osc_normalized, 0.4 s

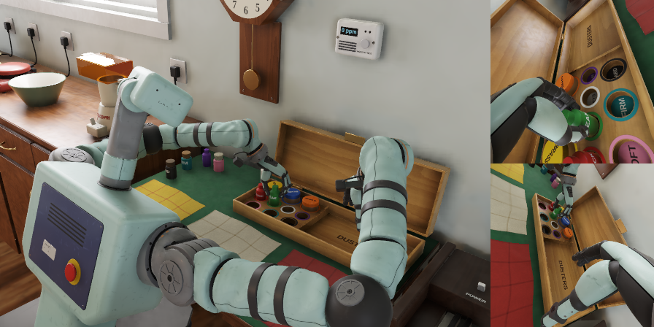R 481 -350 202, 0 0 -100, 70 72 0, 81, tips 13 -10 103, 18 89 104, 3 90 105. L 625 -19 59, 1 0 -100, -56 83 0, 23, tips 12 -21 104, 17 -56 105, 4 -58 106. Base. Camera -282 -744 733, 66 61 -45, 68 -73 0

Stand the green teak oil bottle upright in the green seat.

[0.000, 0.000, 0.000, 0.000, 0.000, 0.000, -1.00, 0.000, 0.000, 0.000, 0.000, 0.000, 0.000, 0.000, 0.000, 0.000, -0.003, 0.002, -0.060, 0.000, 0.000, 0.000, 0.79, 0.000, 0.000, 0.000, 0.000, 0.000, 0.000, 0.000, 0.000, 0.000, 0.000, 0.000, 0.000]
